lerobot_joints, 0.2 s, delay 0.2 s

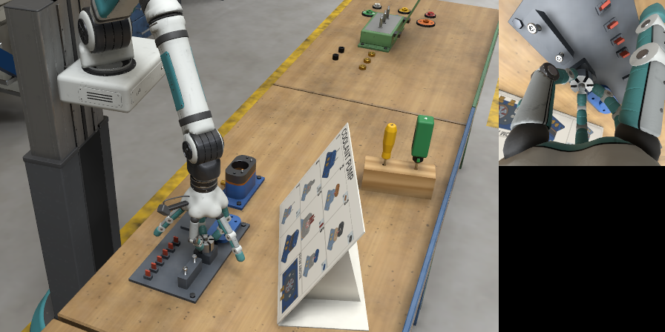R joints 42 43 102 0 35 -125, 459 -358 66, 0 0 -100, 12 99 0, 35, tips 0 -24 146, 105 -34 136, 15 21 146, -16 21 147, -105 -34 136. Torso joints 809. Base. Camera 853 -1444 1020, -22 81 -55, 96 28 3
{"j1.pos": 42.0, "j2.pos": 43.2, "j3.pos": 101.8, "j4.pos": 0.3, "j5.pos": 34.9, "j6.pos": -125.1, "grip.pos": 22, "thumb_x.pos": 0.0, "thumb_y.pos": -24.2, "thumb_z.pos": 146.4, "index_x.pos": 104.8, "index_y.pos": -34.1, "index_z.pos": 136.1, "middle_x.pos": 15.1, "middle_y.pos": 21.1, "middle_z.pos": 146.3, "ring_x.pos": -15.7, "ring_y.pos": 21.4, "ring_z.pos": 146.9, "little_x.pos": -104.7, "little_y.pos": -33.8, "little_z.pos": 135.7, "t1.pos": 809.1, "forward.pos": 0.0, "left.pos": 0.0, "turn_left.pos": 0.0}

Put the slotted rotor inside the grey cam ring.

{"j1.pos": 41.2, "j2.pos": 37.5, "j3.pos": 104.2, "j4.pos": 0.3, "j5.pos": 38.2, "j6.pos": -128.3, "grip.pos": 13, "thumb_x.pos": 0.0, "thumb_y.pos": -10.3, "thumb_z.pos": 138.4, "index_x.pos": 96.8, "index_y.pos": -31.5, "index_z.pos": 141.7, "middle_x.pos": 7.1, "middle_y.pos": 11.1, "middle_z.pos": 140.3, "ring_x.pos": -6.8, "ring_y.pos": 9.3, "ring_z.pos": 139.8, "little_x.pos": -94.9, "little_y.pos": -30.6, "little_z.pos": 142.1, "t1.pos": 809.2, "forward.pos": 0.0, "left.pos": 0.0, "turn_left.pos": 0.0}
